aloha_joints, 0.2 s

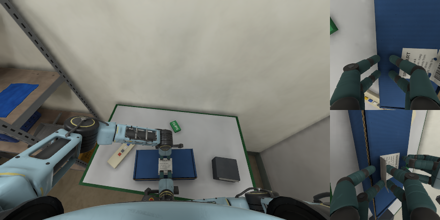R joints 9 19 -96 100 -37 -84 100, 240 -3 108, 69 2 -73, 73 1 69, 17, tips 18 -26 130, 19 6 132, -19 8 132, -19 -7 132. L joints 58 11 -110 84 53 -64 89, 362 0 95, 9 0 -100, -100 -1 -9, 17, tips 19 16 130, 19 -18 131, -19 -17 131, -19 16 130. Torso joints 926. Base. Head 0 53. Camera 124 0 818, 60 0 -80, 0 -100 0
[1.013, 0.196, -1.915, 1.458, 0.917, -1.114, 1.550, 0.16, 0.019, 0.016, 0.130, 0.019, -0.018, 0.131, -0.019, -0.017, 0.131, -0.019, 0.016, 0.130, 0.153, 0.340, -1.676, 1.744, -0.642, -1.474, 1.739, 0.15, 0.018, -0.026, 0.130, 0.019, 0.006, 0.132, -0.019, 0.008, 0.132, -0.019, -0.007, 0.132, 0.926, 0.000, 0.000, 0.000, 0.001, 0.929]

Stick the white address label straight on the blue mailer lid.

[1.007, 0.191, -1.917, 1.444, 0.915, -1.106, 1.547, 0.17, 0.019, 0.017, 0.131, 0.019, -0.017, 0.131, -0.019, -0.017, 0.131, -0.019, 0.017, 0.132, 0.153, 0.334, -1.672, 1.733, -0.632, -1.472, 1.733, 0.00, 0.018, -0.012, 0.126, 0.019, -0.018, 0.116, -0.019, -0.017, 0.116, -0.019, 0.017, 0.116, 0.925, 0.000, 0.000, 0.000, 0.003, 0.927]
